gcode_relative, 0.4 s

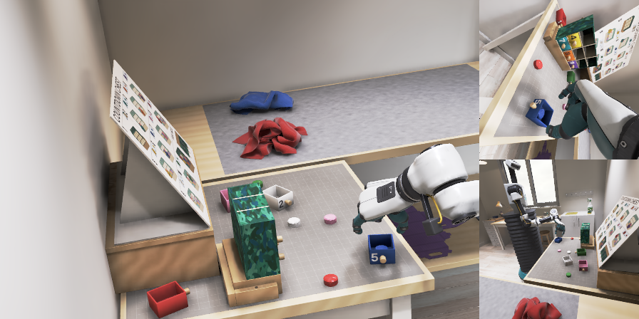R 396 -429 77, -35 -41 -84, 76 -65 0, 43, tips 15 7 125, 15 88 126, 6 44 73, -10 40 66, -21 39 59. Base. Camera 1189 483 772, -44 -81 -40, -85 52 -11

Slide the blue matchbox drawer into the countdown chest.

G91 G1 X0.8 Y3.1 Z0.1 A-0.8 B1.0 C1.5 S37.5
M100 (thumb) 0.0 2.6 0.0
M100 (index) 0.0 -3.3 0.2
M100 (middle) 0.0 -0.5 -1.3
M100 (ring) 0.0 -0.1 -2.1
M100 (little) -0.2 0.0 -1.4
